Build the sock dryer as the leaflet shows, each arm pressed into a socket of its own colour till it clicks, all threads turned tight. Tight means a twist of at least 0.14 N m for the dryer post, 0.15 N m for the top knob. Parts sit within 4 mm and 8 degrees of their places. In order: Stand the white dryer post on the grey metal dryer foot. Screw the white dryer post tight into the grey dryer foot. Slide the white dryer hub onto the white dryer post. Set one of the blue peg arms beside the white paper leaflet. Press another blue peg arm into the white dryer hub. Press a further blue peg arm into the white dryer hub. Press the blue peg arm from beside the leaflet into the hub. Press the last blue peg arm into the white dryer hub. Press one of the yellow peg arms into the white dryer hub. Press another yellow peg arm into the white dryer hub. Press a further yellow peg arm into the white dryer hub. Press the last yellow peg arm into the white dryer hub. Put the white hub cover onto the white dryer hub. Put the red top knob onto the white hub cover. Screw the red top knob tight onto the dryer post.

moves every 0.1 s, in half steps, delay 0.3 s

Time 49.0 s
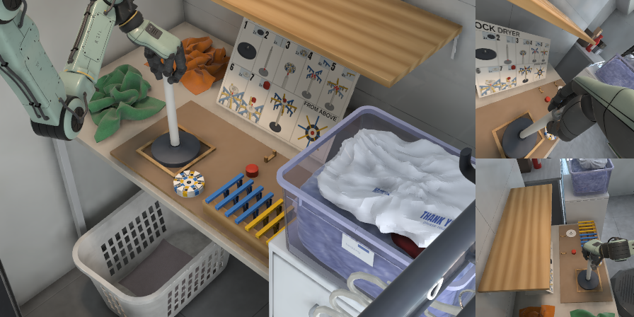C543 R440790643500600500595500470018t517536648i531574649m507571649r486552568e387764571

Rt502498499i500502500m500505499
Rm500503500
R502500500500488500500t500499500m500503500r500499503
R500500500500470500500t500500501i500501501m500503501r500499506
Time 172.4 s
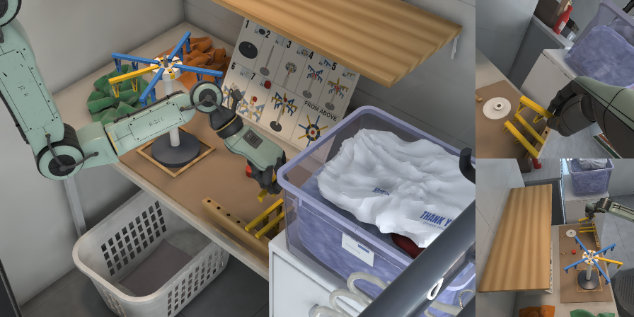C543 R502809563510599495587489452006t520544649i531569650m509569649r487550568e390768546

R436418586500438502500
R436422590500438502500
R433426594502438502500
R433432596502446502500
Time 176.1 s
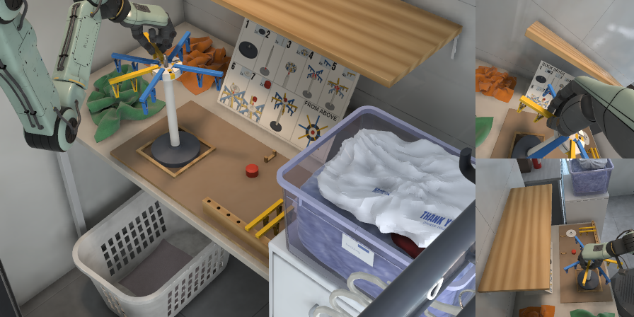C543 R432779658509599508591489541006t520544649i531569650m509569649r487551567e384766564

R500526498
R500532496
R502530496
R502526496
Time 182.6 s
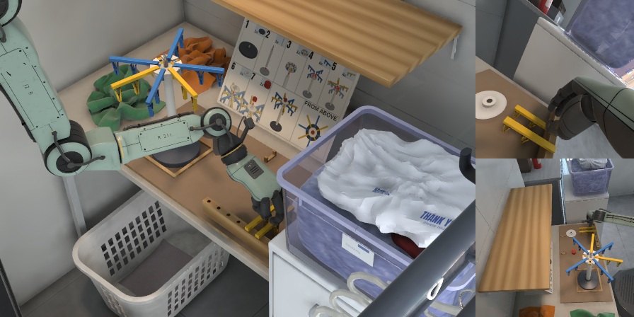C543 R504834558509599493572489431019t520537649i531576650m508575650r487549580e394768548

R498500500500500500500
hold
hold
hold
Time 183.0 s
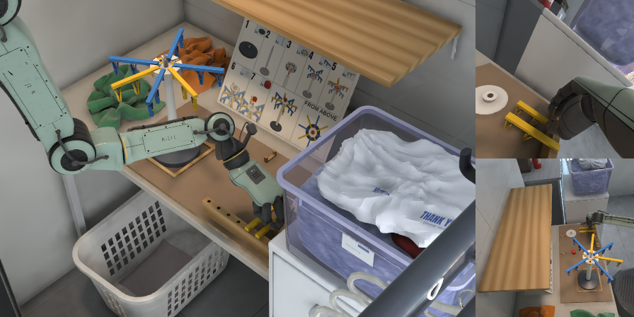C543 R504837558508599493572489431019t520537649i531576650m508575650r487549580e396767549

R498504500500502500500
R498516500
R500528502500502500500t500502500i500497500m500498500
R502524500500508500500t500505500i500494500m500494500
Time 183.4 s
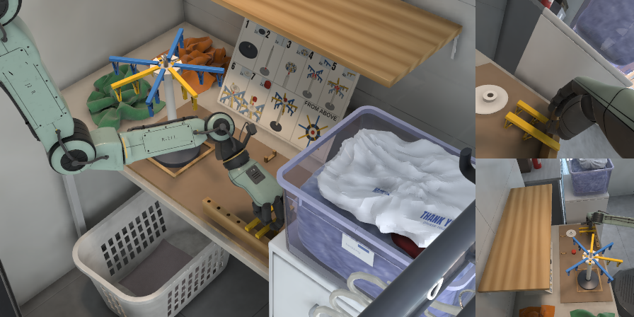C543 R504837558508599493572489431019t520537649i531576650m508575650r487549580e396767549

R504512498498512500500t500505500i500494500
R502506498498510500500t500505500i500493500m500494500
R500506498500506500500t500500499i500493500m500499500
Ri499493499
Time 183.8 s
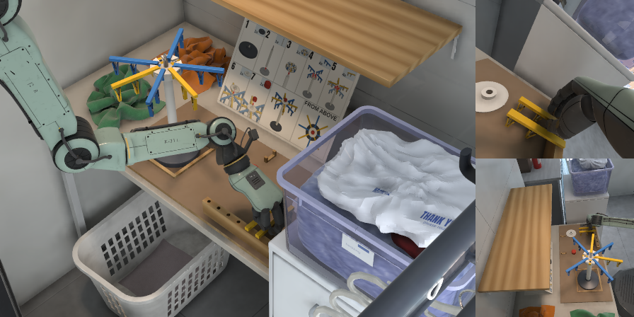C543 R504842558508599492568489428013t520540649i531572650m508572650r487549580e398767550

Rt501508498i499496498m499496498
Rt502522493i498493496m499490495r500500497
Rt504533488i497489495m499486493r500500496
R500498500t504533487i497486494m499485493
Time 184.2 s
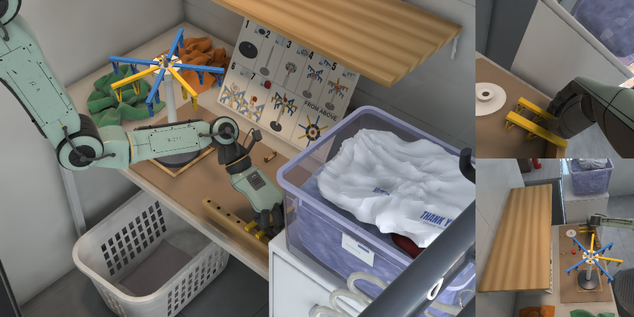C543 R504843558507599492565489425010t519539649i531566651m508570650r487549580e400766551

R500486500i497485494r500500497
R500470500t503530487i497484493r500500497
R498444500r500500497
R496420502500498500500r500500497
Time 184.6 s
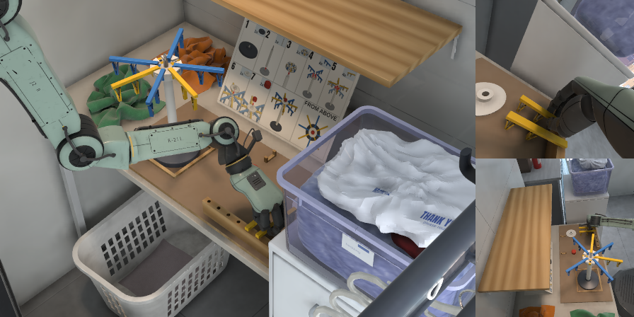C543 R504842558507599492565489425006t520543648i531568650m508568650r487549576e400766551

R489400507500494500500i496485494r500501497
R485388511500490502500
R477386516500482502500m499485492r500501497
R468388522500474500500
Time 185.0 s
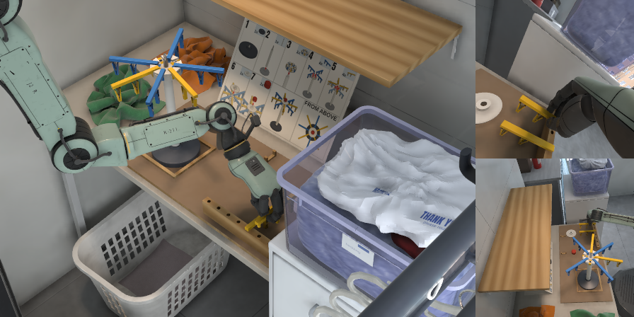C543 R504828558508599492566489426006t520543648i532567650m508568650r487549572e397767549

R458390529500468500500
R447388538500464502500r499501498
R436392550500460502500
R430400559500460502500
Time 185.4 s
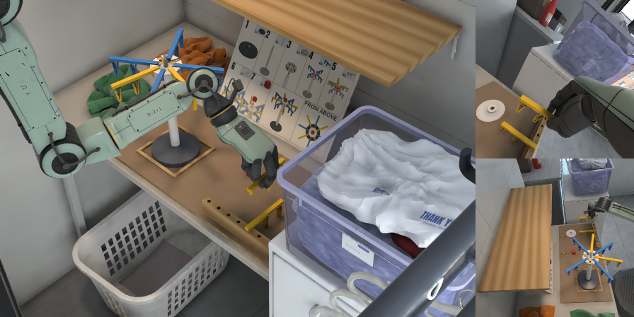C543 R498803562509599493577489437006t520543648i531567650m509568650r487550569e391768547

R425410569500460502500
R422418579500460502500
R420430585500460502500
R420438591500458502500
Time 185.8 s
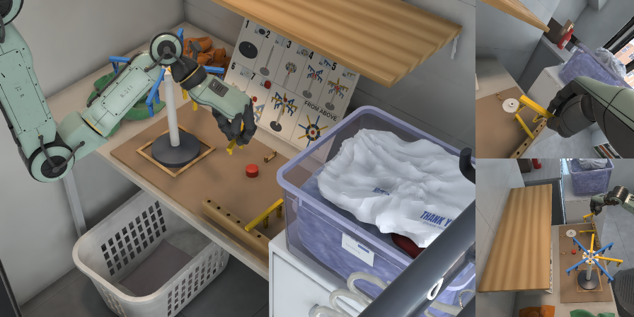C543 R483780574511599496592489462006t520543648i531567650m509568650r486551567e384769545

R419446597500458502500
R421454603502460504500
R424462609502460504500
R426472613502458502500
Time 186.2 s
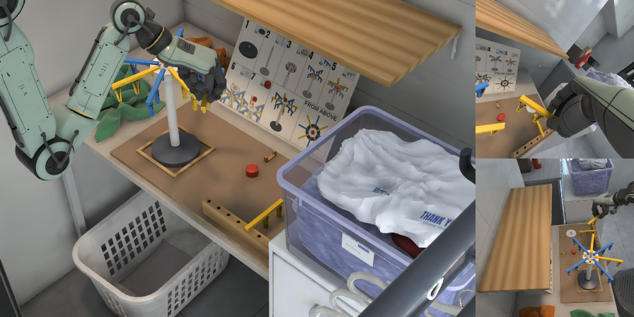C543 R466764593512599498599488492006t520543648i531567650m509568650r486551567e383769546

R430480617502458502500
R432488620500460502500
R437500624500462502500
R443514626502464502500
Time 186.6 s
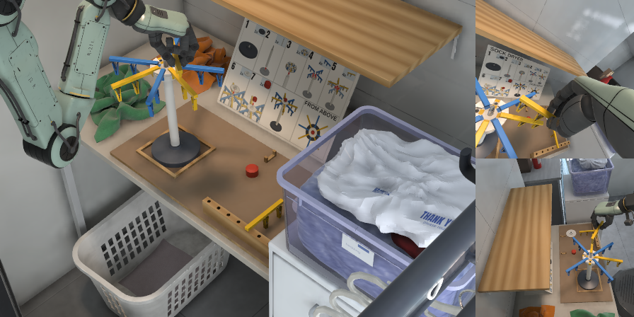C543 R449757617511599502597489523006t520543648i531567650m509568650r486551567e386768554

R452534617502472502500
R463554600502482502500
R475564572504490502500
R487562541
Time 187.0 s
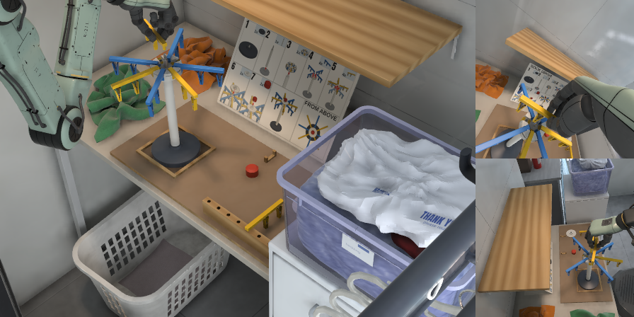C543 R436758643510599504587489548006t520543648i531567650m509568650r486551567e387766565

R495550518
R498538506
R500526502
R500518500
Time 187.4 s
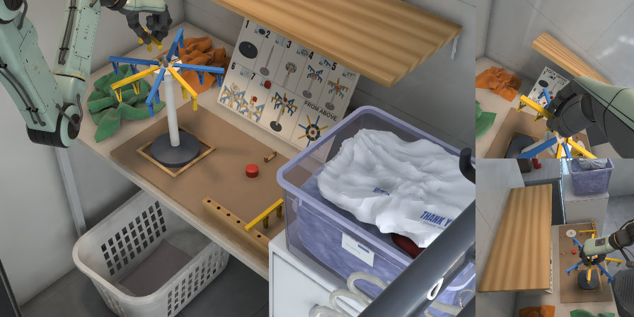C543 R431772657509599505584490553006t520543648i531567650m509568650r486551567e384766565

R500510500
hold
hold
R500500500
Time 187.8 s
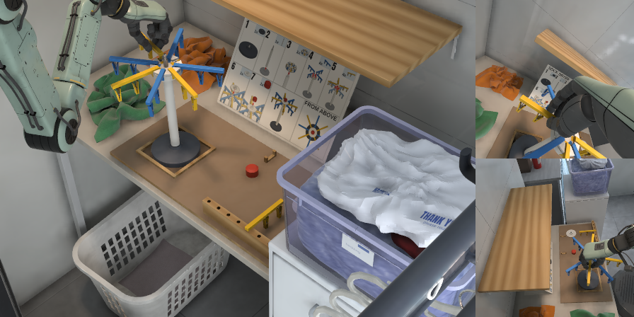C543 R431776657509599506584490553006t520543648i531567650m509568650r486551567e384767563

hold
R500502500
R502506500498504500500
R502510500498506500500
R500510500
R500508500
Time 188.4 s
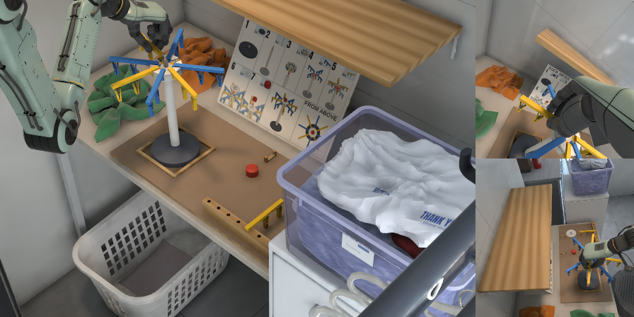C543 R431777657509599505584490553006t520543648i531567650m509568650r486551567e384767563

hold
hold
hold
hold
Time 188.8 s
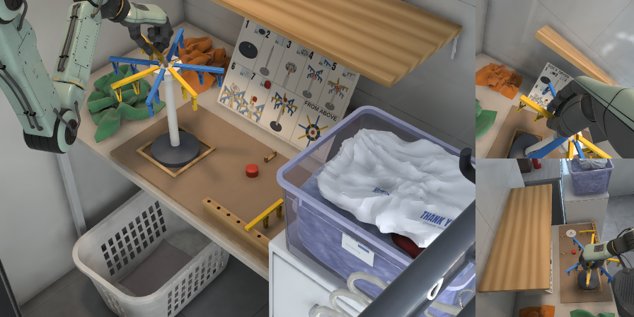C543 R431779657509599505585490551006t520543648i531567650m509568650r486551567e384767563

R500504500
R500510500
R500520500
R500526500
R500526498
R500528496500500502500
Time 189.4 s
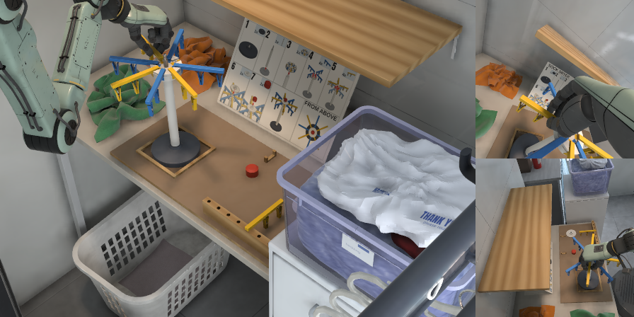C543 R431780657509599505585490551006t520543648i531567650m509568650r486551567e383767562

R502528496
R502524498
R502508498
R500494496498498502500
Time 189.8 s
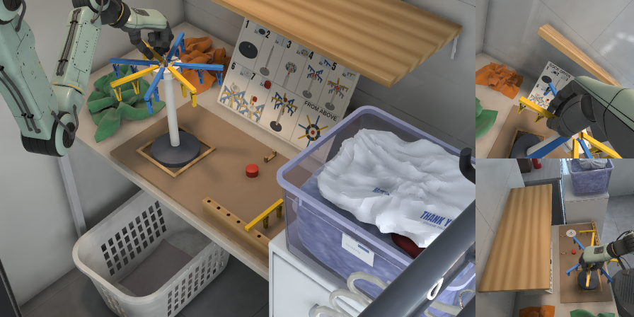C543 R431782658509599506585489551006t520543648i531568650m509568649r486551567e383767561

R496494494498488500500
R489496489500474500500
R481498479502454500500
R476498468500436500500
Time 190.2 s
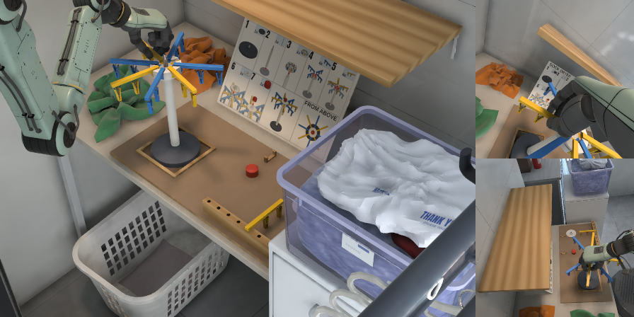C543 R431782657508600505585490552006t520543648i531568650m509568649r486551567e383767561

R478500464500430500500
R484502465500430502500
R490502465500436502500
R494500468500442500500
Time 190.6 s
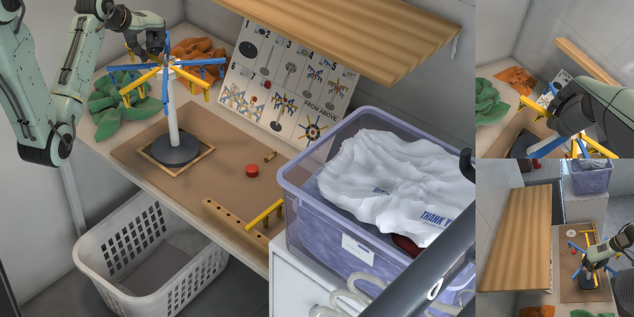C543 R427781653507600507563490577006t520543648i531568650m509569649r486551567e382768552

R498500474500456500500
R501500482500472502500
R503500492500486502500
hold
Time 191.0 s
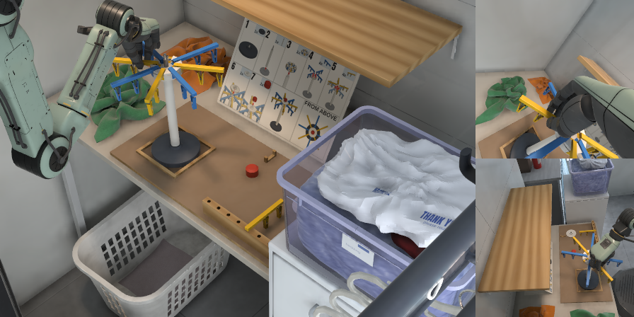C543 R424781646503600510520490597006t520543648i531568650m509569649r486551567e381769547

hold
Rt502523492i497488496m498488495r500501500
Rt501508498i499496499m499496499r500501500
Rt500499500i500501500m501500500r500499500
